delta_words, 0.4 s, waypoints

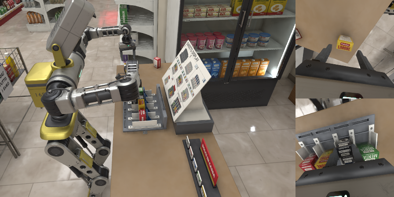R -85 756 997, 0 100 0, -9 0 100, 40. L -148 712 1408, 0 100 0, -95 0 -32, 78. Base. Camera 844, -1 61 79, 100 1 0

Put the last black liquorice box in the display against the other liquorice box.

R left 1 down 9 tipaway 0 close 6 L right 0 B500500500
